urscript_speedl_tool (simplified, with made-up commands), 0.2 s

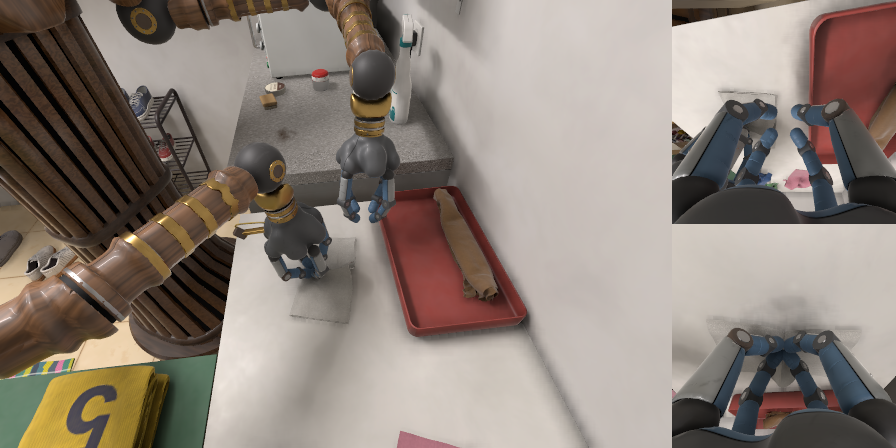R -81 578 398, 20 98 -3, 73 -13 68, 2, tips 0 -13 174, 11 1 173, 0 9 172, -10 -2 172. L 39 506 503, -5 97 -24, 73 20 66, 36, tips 0 28 179, 27 0 179, 0 -27 179, -27 0 179. Base. Camera 1419, -4 74 68, 100 5 0

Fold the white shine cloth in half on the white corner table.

right: speedl(in_tool([0.000, -0.004, 0.000, -0.13, -0.14, 0.00]), a=5)
right: rq_move(255)
right: set_thumb([0.000, 0.000, 0.000])
right: set_index([0.000, 0.000, 0.000])
right: set_middle([0.000, 0.000, 0.000])
right: set_ring([0.000, 0.000, 0.000])
left: speedl(in_tool([-0.015, -0.012, 0.003, 0.13, 0.08, -0.08]), a=5)
left: rq_move(187)
left: set_thumb([0.000, 0.025, 0.000])
left: set_index([0.025, 0.000, 0.000])
left: set_middle([0.000, -0.020, 0.000])
left: set_ring([-0.020, 0.000, 0.000])
set_base([0.000, 0.000, 0.00])
